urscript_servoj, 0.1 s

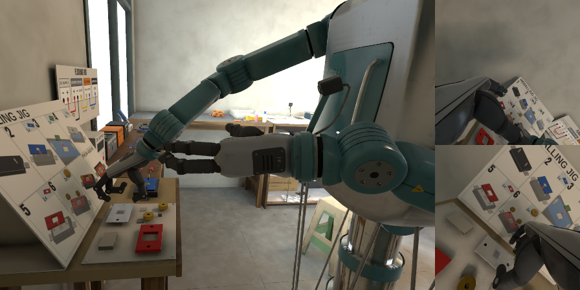R joints 68 18 -103 64 35 -40 72, 583 -109 33, 3 0 -100, 99 12 3, 33, tips 15 14 109, 15 80 110, 6 43 74. L joints -28 0 -11 136 15 -26 79, 383 103 258, 60 -80 -1, -78 -59 21, 96, tips 15 12 123, 21 -106 124, 4 -106 125. Torso joints 437. Camera 375 491 347, -4 -97 -25, -100 3 6
servoj([1.1949, 0.3195, -1.8039, 1.1088, 0.6055, -0.7030, 1.2583]) # right
rq_move(169) # right
set_thumb([0.015, 0.014, 0.109]) # right
set_index([0.015, 0.080, 0.110]) # right
set_middle([0.006, 0.043, 0.074]) # right
servoj([-0.4812, 0.0002, -0.1888, 2.3788, 0.2622, -0.4481, 1.3841]) # left
rq_move(0) # left
set_thumb([0.015, 0.012, 0.123]) # left
set_index([0.021, -0.106, 0.124]) # left
set_middle([0.004, -0.106, 0.125]) # left
set_torso([0.437])

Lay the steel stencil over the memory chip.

servoj([1.1799, 0.2908, -1.7989, 1.0702, 0.5968, -0.6931, 1.2587]) # right
servoj([-0.4808, 0.0019, -0.1887, 2.3770, 0.2638, -0.4466, 1.3843]) # left
